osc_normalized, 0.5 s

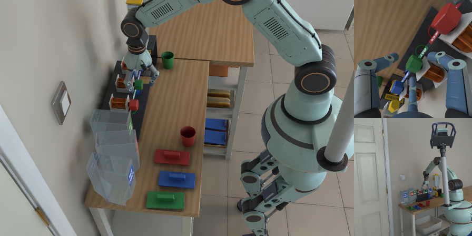R 555 -64 984, 4 1 -100, 100 1 4, 72, tips 0 -43 146, 39 21 146, -39 21 146. Base. Camera 317 843 1878, 7 -64 -76, -99 -10 -1

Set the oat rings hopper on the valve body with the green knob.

[-0.052, 0.045, 0.227, 0.000, 0.000, 0.000, -0.02, 0.000, -0.009, 0.003, 0.000, 0.000, 0.000, 0.000, 0.000, 0.000, 0.000, 0.000, 0.000]
